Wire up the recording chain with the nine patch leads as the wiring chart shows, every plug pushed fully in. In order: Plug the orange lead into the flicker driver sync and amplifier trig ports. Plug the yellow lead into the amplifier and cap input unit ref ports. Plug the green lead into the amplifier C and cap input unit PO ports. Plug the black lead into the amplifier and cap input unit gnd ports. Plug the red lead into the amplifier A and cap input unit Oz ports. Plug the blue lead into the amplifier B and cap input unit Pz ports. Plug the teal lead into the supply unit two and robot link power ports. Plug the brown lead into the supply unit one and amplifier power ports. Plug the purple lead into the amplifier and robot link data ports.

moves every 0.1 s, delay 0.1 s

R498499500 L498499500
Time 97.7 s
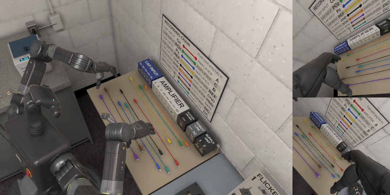C553 R491739371500600500570500571096t515488623i521606624m504606625r487607622l472604602e466719281 L449739452500600500429500429096t515512623i521394624m504394625r487393622l472396602e367712477

Lm500502500
Li498500500m500519499r500511501l500502501
Li496500500m500544485r500542494l502524507
Li495500500m502555462r502563467l506554496
R499498500 Lm502540457r503550448l507560468
Li498500500m502516470l505537455
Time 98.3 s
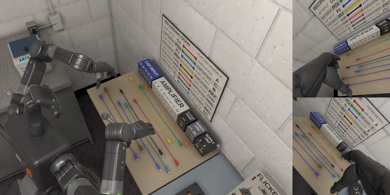C553 R491739371500600500570500571096t515488623i521606624m504606625r487607622l472604602e466719281 L449739452500600500429500429080t515512623i517394624m504440608r488439613l474425609e367712477

Lm501504488l501510465
L499499500m500501494l500500486
Lm500500495r500499495l500499494
Rm500498500
Ri498500500m500481499r500489501l500498501
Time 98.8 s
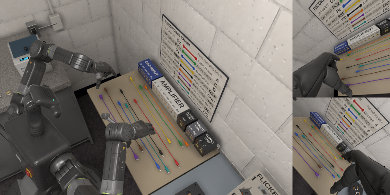C553 R491739371500600500570500571096t515488623i521606624m504606625r487607622l472604602e466719281 L449739452500600500429500429072t515512623i515394624m506457576r490461569l479461562e367712477

Ri496500500m500456485r500458494l502476507
Ri495500500m502445462r502437467l506446496
Rm502460457r503450448l507440468
Ri498500500m502483470l505463455
Rl501490465
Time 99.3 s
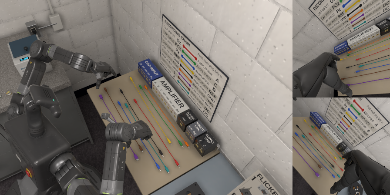C553 R491739371500600500570500571073t515488623i516604624m505547590r489542590l477549597e466719281 L449739452500600500429500429072t515512623i515394624m506456574r490460566l479461560e367712477

Rm500499494l500500486
Rm500500495r500501495l500501494
R498497500 L498497500
R497492499e497493498 L497492499e503500501
R497486499500500499500e495484497 L497485498501500499500e504498500
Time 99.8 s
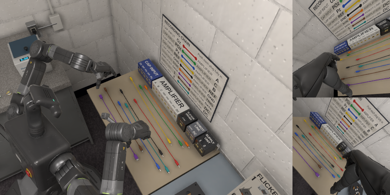C553 R491739371500600500570500571072t515488623i515606624m506543575r490540567l478539560e466719281 L449738452500600500429500429072t515512623i515394624m506456574r490460566l479461560e367712477

R497480498501500499500e493476495 L497480498e504493499
R497477498e493470496 L497476499e502488497
R498472499e492465497 L498472499e502484495
R499469500e491463499 L499470499e502482494
R499472501e492467499 L499473500e501483494
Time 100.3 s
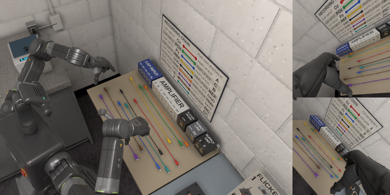C553 R490730370501600501570499571072t515488623i515606624m506543574r490540566l479539560e462707279 L448729451501600501429501429072t515512623i515394624m506456574r490460566l479461560e369707476

R499476501e494471498 L499476501e500484495
R499479500e495473498 L499479501e499484496
R499478500e495473498 L499479500e499483496
R498478500e496473498 L498479500e499483496
R498477500e496472498 L498477500e499483496
